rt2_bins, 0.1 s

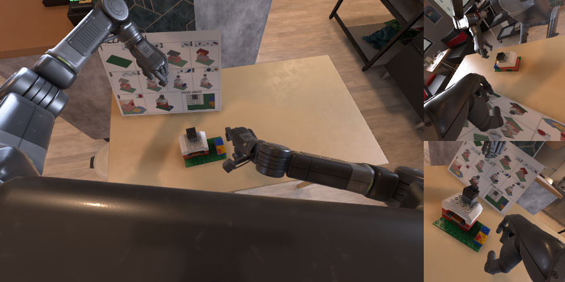R 296 -39 82, 1 17 -98, 92 38 7, 28, tips 16 17 107, 16 76 108, 6 44 74, -10 40 66, -22 39 60. L 484 236 172, 0 0 -100, 50 87 0, 17, tips 16 -24 107, 17 -69 108, 6 -43 74, -10 -41 66, -21 -39 59. Base. Head 5 66. Camera 56 6 692, 39 3 -92, 9 -100 0

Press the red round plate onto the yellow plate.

0 126 111 132 118 127 143 180 128 128 128 128 128 128 128 128 128 128 128 128 128 128 128 128 128 128 128 128 128 208 128 128 128 128 128 128 128 128 128 128 128 128 128 128 128 128 128 128 128 128
